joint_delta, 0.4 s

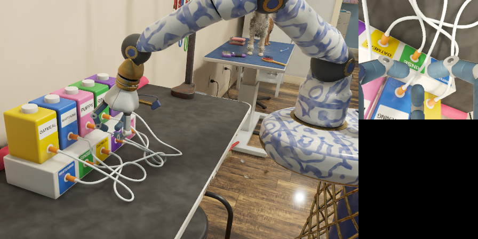R joints -34 53 -41 85 37 40 -82, 653 48 155, 25 -11 -96, 42 91 1, 26, tips 0 -20 132, 18 10 132, -19 10 133. Torso joints 582. Base. Camera 530 909 582, -6 -91 -40, -100 4 7

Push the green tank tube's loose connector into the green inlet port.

R431371440611450558497538t500481510i519510512m483510512 T501 B500500500
